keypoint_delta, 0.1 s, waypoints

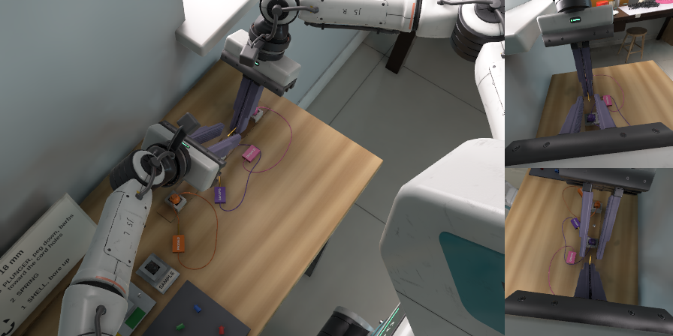R -4 877 504, -25 91 -34, -80 0 60, 2. L -28 864 472, 46 64 61, 80 0 -60, 28. Base. Camera 907, 2 90 43, 100 -2 0

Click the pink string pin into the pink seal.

R499499499498502503506502498 L515484488 B500500500
